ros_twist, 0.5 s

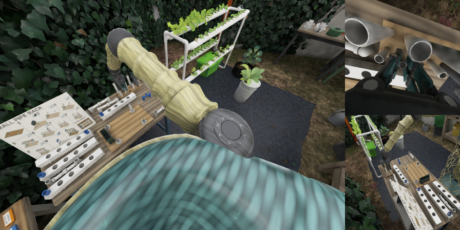R 947 -423 84, 0 0 -100, -12 -99 0, 16. Base. Camera 93 -57 853, 34 -44 -83, -80 -60 0

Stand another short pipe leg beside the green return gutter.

twist: {linear: {x: -0.002, y: 0.003, z: 0.070}, angular: {x: 0.00, y: 0.00, z: 0.00}}
gripper: {position: 0.000}
cmd_vel: {linear: {x: 0.000, y: 0.000}, angular: {z: 0.000}}
